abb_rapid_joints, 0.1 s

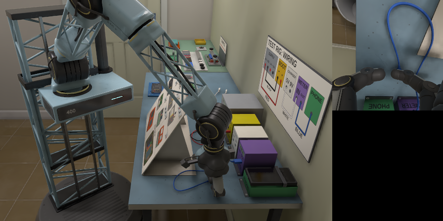R joints 5 46 26 99 -14 40 -128, 713 205 10, -6 16 -99, -88 46 12, 11, tips 0 -17 158, 30 125 157, 0 17 162, -30 124 157. Torso joints 492. Base. Camera 1170 -339 683, -70 53 -49, 60 80 1
MoveAbsJ [5.4,45.8,26.2,99.3,-13.8,39.7,-127.5], vmax, fine, tool0;
g_MoveTo 10.8;
Set_thumb [0.0,-17.1,157.9];
Set_index [30.3,124.8,156.6];
Set_middle [0.0,17.0,161.8];
Set_ring [-30.3,124.3,156.5];
Set_torso [492.0];
Set_base [0.0,0.0,0.0];

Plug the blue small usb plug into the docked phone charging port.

MoveAbsJ [4.9,45.6,26.0,99.9,-13.8,39.4,-126.9], vmax, fine, tool0;
g_MoveTo 12.3;
Set_thumb [0.0,-17.6,158.7];
Set_index [30.3,125.6,156.3];
Set_middle [0.0,18.2,162.0];
